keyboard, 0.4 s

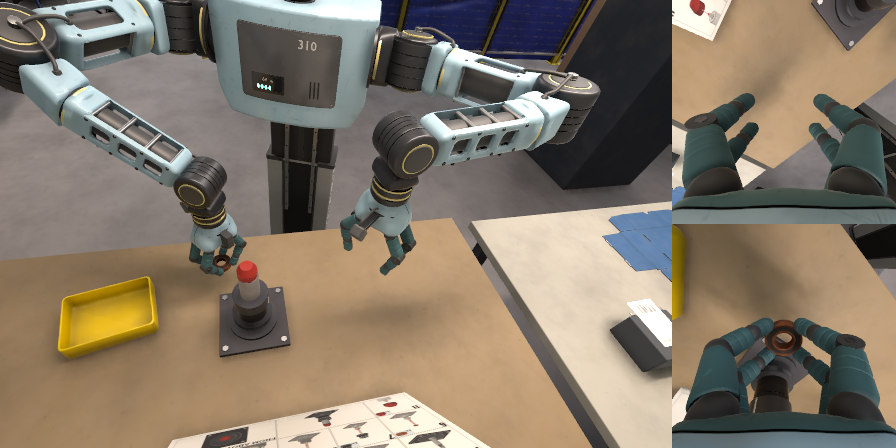R -182 614 440, 1 100 0, 62 -1 78, 20, tips 19 -18 130, 19 18 130, -19 17 130, -19 -18 131. L 116 461 375, 0 100 0, -80 0 60, 60, tips 19 38 131, 19 -38 131, -19 -38 131, -19 38 131. Base. Camera 1544, 8 73 68, 99 -11 0

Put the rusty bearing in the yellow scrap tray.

R> a83 r2 s44 e6 x15 L> a1 f1
